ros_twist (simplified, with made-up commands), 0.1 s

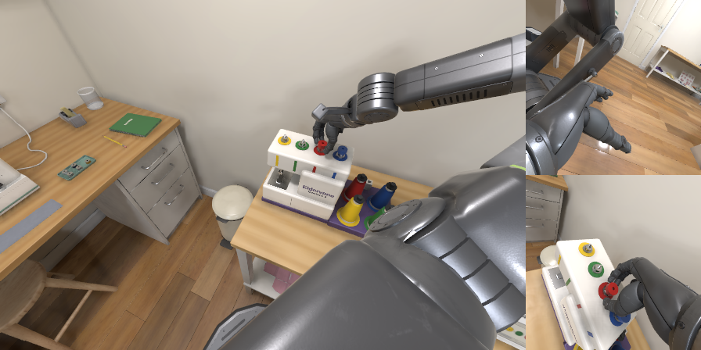R 313 -464 1022, -1 0 -100, 91 -41 -1, 32, tips 15 23 124, 24 70 126, 6 70 125, -10 41 64, -21 38 59. L -83 334 539, -77 44 -47, 51 86 -3, 96, tips 15 12 123, 21 -106 124, 4 -106 125, -13 -107 122, -28 -104 102. Base. Head -37 49. Camera 57 -49 1419, 51 -40 -76, -61 -80 1

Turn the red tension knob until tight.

right_twist: {linear: {x: 0.005, y: -0.003, z: 0.005}, angular: {x: 0.01, y: -0.03, z: 0.24}}
right_gripper: {position: 0.032}
right_thumb: {thumb_x: 0.000, thumb_y: 0.000, thumb_z: 0.000}
right_index: {index_x: 0.000, index_y: 0.000, index_z: 0.000}
right_middle: {middle_x: 0.000, middle_y: 0.000, middle_z: 0.000}
right_ring: {ring_x: 0.000, ring_y: 0.000, ring_z: 0.000}
right_little: {little_x: 0.000, little_y: 0.000, little_z: 0.000}
left_twist: {linear: {x: 0.000, y: 0.000, z: 0.000}, angular: {x: 0.00, y: 0.00, z: 0.00}}
left_gripper: {position: 0.096}
left_thumb: {thumb_x: 0.000, thumb_y: 0.000, thumb_z: 0.000}
left_index: {index_x: 0.000, index_y: 0.000, index_z: 0.000}
left_middle: {middle_x: 0.000, middle_y: 0.000, middle_z: 0.000}
left_ring: {ring_x: 0.000, ring_y: 0.000, ring_z: 0.000}
left_little: {little_x: 0.000, little_y: 0.000, little_z: 0.000}
cmd_vel: {linear: {x: 0.000, y: 0.000}, angular: {z: 0.00}}
head: {pan: 0.00, tilt: 0.00}
